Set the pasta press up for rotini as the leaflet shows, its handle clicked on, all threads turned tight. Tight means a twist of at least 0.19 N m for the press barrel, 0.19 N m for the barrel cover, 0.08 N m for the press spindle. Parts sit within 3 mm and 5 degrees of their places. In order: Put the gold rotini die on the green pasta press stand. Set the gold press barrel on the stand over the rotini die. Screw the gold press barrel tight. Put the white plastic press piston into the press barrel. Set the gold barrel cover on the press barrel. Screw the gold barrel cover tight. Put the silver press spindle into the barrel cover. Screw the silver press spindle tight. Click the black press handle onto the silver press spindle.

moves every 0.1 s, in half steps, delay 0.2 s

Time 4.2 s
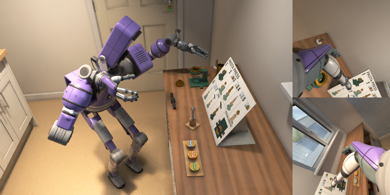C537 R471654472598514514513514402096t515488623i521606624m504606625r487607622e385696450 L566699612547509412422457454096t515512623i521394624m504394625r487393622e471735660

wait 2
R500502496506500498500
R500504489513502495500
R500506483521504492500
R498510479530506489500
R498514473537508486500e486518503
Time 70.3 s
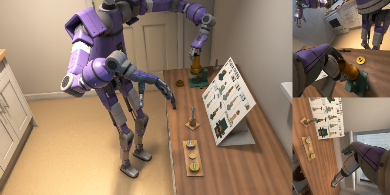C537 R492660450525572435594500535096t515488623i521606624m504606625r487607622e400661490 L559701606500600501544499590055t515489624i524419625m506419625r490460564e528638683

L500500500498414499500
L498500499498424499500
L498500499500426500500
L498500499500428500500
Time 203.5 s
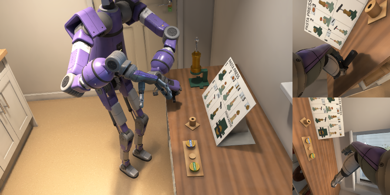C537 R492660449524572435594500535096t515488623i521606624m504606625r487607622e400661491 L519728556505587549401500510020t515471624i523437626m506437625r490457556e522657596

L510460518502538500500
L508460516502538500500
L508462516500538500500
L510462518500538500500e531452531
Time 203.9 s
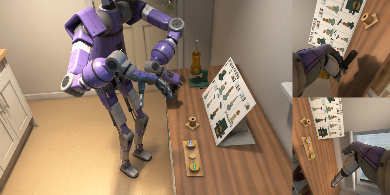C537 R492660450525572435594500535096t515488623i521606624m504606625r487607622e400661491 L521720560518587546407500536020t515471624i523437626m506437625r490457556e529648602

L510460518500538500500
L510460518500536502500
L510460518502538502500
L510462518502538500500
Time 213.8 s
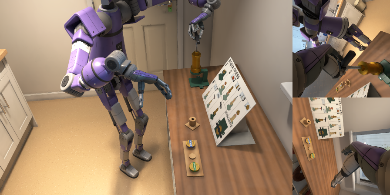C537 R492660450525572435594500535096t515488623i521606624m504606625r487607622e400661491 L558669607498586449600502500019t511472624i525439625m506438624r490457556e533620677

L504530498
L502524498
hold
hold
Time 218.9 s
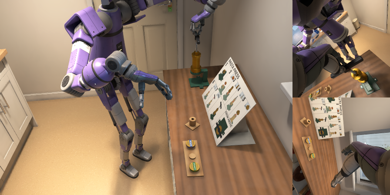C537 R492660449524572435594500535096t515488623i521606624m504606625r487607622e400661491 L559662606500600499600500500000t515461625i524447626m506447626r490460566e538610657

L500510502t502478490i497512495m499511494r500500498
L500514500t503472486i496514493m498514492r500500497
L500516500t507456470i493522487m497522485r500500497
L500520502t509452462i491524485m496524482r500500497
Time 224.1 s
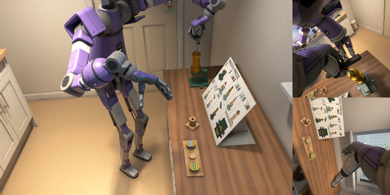C537 R492660450524572435594500535096t515488623i521606624m504606625r487607622e400661491 L559668606500600500600500498026t515474624i524434625m506433625r490460566e539613658

Lt500492498i499504499m500503499r500500499
Lt502479493i498510497m499509496r500500497
Lt503467486i498517494m499515492
Lt504467486i498518494m499516493r500500497
Lt504467486i498519493m499517492r500500497
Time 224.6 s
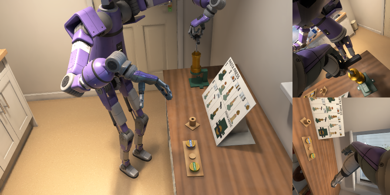C537 R492660450524572435594500535096t515488623i521606624m504606625r487607622e400661491 L559668606500600500600500498020t515470624i523435625m506435625r490460564e539613658

hold
Lr500500497
hold
Lr500499497
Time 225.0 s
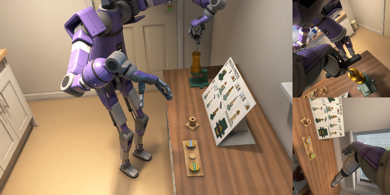C537 R492660450524572435594500535096t515488623i521606624m504606625r487607622e400661491 L559668606500600500600500498020t515470624i524436625m506435625r490460560e539613658

L500496500
L500492500
Lr500499498
hold
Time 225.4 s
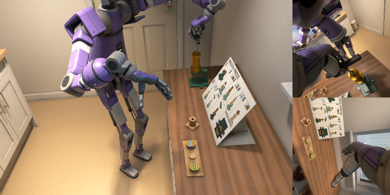C537 R493660449524572435594500535096t515488623i521606624m504606625r487607622e400661491 L559667606500600500600500498020t515470624i524436625m506435625r490459557e539613658

hold
hold
L500496498500514500500
L500500498500526500500e502492482
L500500500500530500500
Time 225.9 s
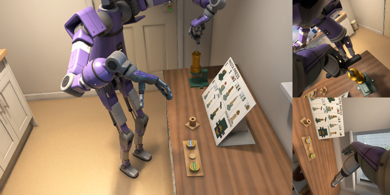C537 R492660450525572435594500535096t515488623i521606624m504606625r487607622e400661491 L559667606500600500600500494020t516471624i524435625m506436625r490458556e539613657

L500500500500530500500
L502500500500532500500t499466485m500514494r500499500
L502500502500530500500
L502500502500518500500
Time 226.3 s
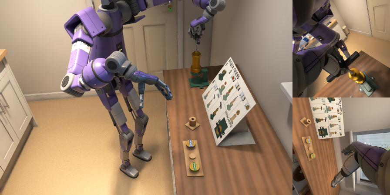C537 R492660449524572435594500535096t515488623i521606624m504606625r487607622e399661491 L559668606500600499595500469019t521470624i524434626m506438624r490457556e540612653

Lt494467485i497522492m499512494
L502500504
Lt492468485
Lt495475491i499517495m500509496
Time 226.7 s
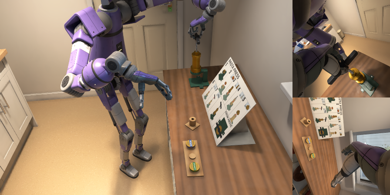C537 R492660449524572435594500535096t515488623i521606624m504606625r487607622e400661491 L559668606499600499594500465019t522470624i522433626m505439624r490457556e540613652

Lt498491498i500506499m501503499
Lt501501500i501500500m501500500
L502500502500498500500t500501500i500499500m500499500
Lt500501500i500498500m500498500
L502502502502498500500t499502500i500498500m500498500
L500498502502498500500t498506499i500495499m500494499r500501502
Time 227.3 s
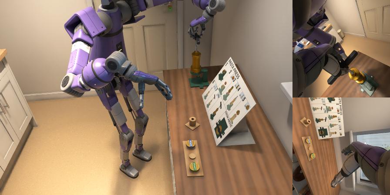C537 R492660449524572435594500535096t515488623i521606624m504606625r487607622e400661491 L559667606499600499594500466024t522472624i522430626m506436625r490457556e540613652

L500480502500498500500t496511500i501489499m500487499r500501505
L500460502498498498500t495515500i501486499m500483500r500503506e494478506
L502446502496492498500t496517501i501484500m500482501r500502506e492472508
L506442506494486498500t497515500i501488500m500486501r500501505
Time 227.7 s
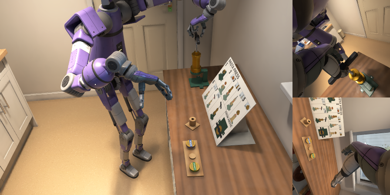C537 R492660450525572435594500535096t515488623i521606624m504606625r487607622e400661491 L559662606500600499595499467051t518485624i523418625m506420625r490459561e539610653

L514458512492476496500t498509500i501494500
L518476516488470494500r500500502
L518482516486466494500
L518482516484464494500
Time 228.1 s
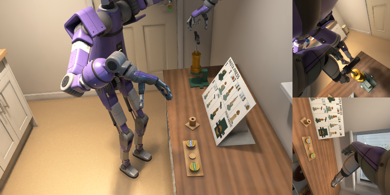C537 R492660449524572435594500535096t515488623i521606624m504606625r487607622e399661491 L562653609504600492599495487073t516497624i524409625m506410626r490460565e537608658

L518484516486466494500
L518484516486466494500
L516482516486466494500e483500544
L516482516484464494500e483502544
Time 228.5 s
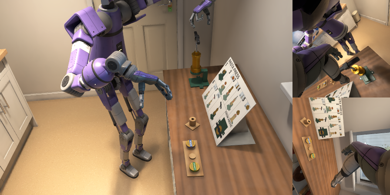C537 R492660450525572435594500535096t515488623i521606624m504606625r487607622e399661491 L566650611511598484599491511073t515497624i524409625m506410626r490460566e535609668

L516484516484464494500e481506544
L518482516486466494500
L518484516486466494500
L518484516486466494500
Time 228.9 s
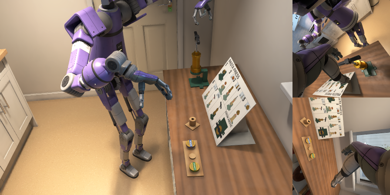C537 R492660450525572435594500535096t515488623i521606624m504606625r487607622e399661491 L570646615520595477592489538073t515497624i524409625m506410626r490460566e531610677

L516482516486466492500
L516484514486466492500
L516484514484466494500
L518484514484466494500
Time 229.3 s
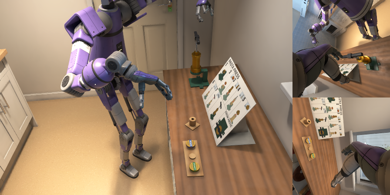C537 R492660450525572435594500535096t515488623i521606624m504606625r487607622e399661491 L575642618533591474576491565073t515497624i524409625m506410626r490460566e526613686

L518486516486466494500
L516486514486466494500
L516490514488464492500
L516494514490464490500
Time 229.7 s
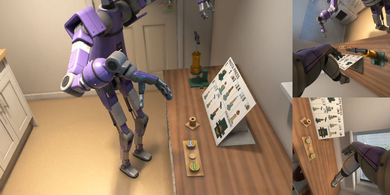C537 R492660450524572435594500535096t515488623i521606624m504606625r487607622e399661491 L579639621543587474558496581073t515497624i524409625m506410626r490460566e521617693

L518500514490464488500
L518504512492466488500
L516510512494464488500
L516514512496464486500
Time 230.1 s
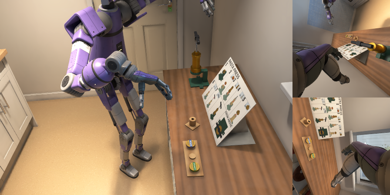C537 R492660450524572435594500535096t515488623i521606624m504606625r487607622e400661491 L583638624556581481534498594073t515497624i524409625m506410626r490460566e515622699

L516516512496466486500
L516516510496468486500
L514516508498474490500
L510510506500482492500
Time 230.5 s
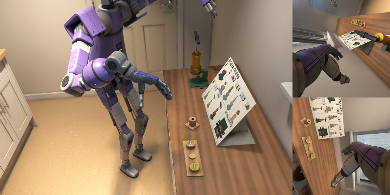C537 R492660450524572435594500535096t515488623i521606624m504606625r487607622e400661491 L587641627567574495508499600073t515497624i524409625m506410626r490460566e511626702

L504504502500490496500
hold
hold
hold
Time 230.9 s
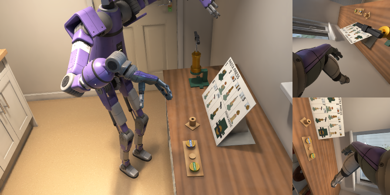C537 R492660449524572435594500535096t515488623i521606624m504606625r487607622e400661491 L589642628569572501499500600073t515497624i524409625m506410626r490460566e510627703

hold
hold
hold
hold
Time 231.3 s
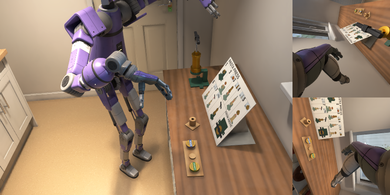C537 R492660449524572435594500535096t515488623i521606624m504606625r487607622e400661491 L589642628569572501499500600073t515497624i524409625m506410626r490460566e510627703

hold
hold
hold
hold
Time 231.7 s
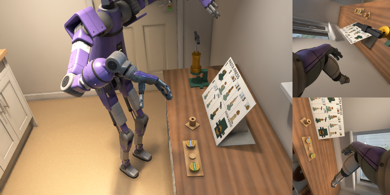C537 R492660450524572435594500535096t515488623i521606624m504606625r487607622e400661491 L589642628569572501499500600073t515497624i524409625m506410626r490460566e510627703

done
